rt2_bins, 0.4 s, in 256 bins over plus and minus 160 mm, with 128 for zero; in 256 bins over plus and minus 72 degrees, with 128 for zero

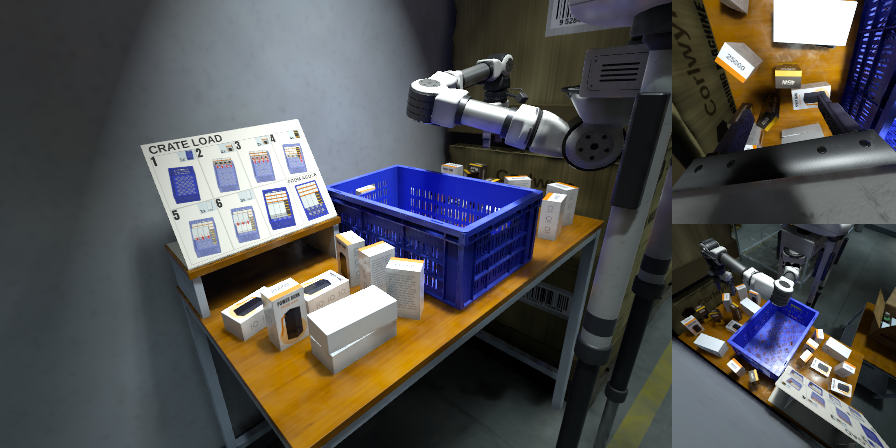R 595 -232 1082, 0 0 -100, -19 98 0, 89. Base. Camera -55 861 1327, 76 -53 -39, -60 -80 -9

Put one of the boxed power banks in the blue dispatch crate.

0 193 194 129 128 128 160 93 128 128 128
